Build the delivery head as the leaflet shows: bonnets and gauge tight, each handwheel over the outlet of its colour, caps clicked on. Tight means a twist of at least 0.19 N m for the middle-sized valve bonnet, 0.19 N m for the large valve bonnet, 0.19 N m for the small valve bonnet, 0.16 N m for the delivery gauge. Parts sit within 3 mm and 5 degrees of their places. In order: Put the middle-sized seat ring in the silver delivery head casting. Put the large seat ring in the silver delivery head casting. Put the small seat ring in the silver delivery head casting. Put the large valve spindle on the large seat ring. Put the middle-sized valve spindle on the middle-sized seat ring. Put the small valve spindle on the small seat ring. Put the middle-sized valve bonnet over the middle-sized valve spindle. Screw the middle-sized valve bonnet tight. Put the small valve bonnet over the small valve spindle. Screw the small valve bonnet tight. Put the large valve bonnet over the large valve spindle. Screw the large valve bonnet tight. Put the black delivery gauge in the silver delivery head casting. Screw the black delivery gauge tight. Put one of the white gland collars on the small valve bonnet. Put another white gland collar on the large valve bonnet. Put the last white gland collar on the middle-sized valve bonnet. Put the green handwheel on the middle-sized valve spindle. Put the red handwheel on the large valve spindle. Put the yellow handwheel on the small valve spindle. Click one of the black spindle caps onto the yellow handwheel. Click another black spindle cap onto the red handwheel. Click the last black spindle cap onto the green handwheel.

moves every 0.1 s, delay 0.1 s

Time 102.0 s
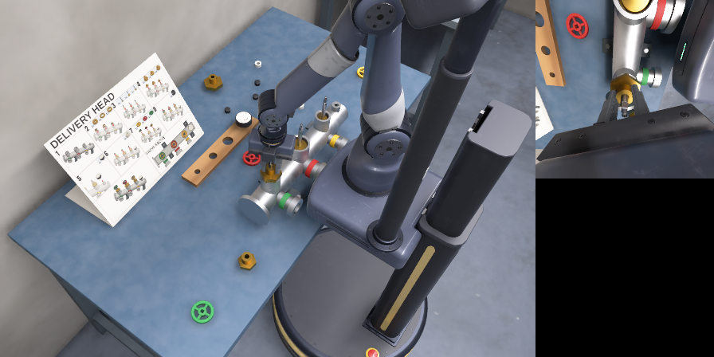C554 R504764446500600500595500469026e551634446

R501499499500551500500
R501499499500542500500
R501499499500530500500
R501499499500516500500
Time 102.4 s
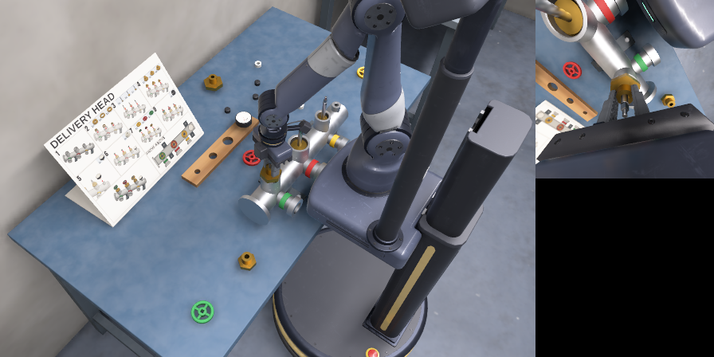C554 R505764446500600500550500414026e551634446

R501499499500505500500
R501499499500501500500
hold
R501500500
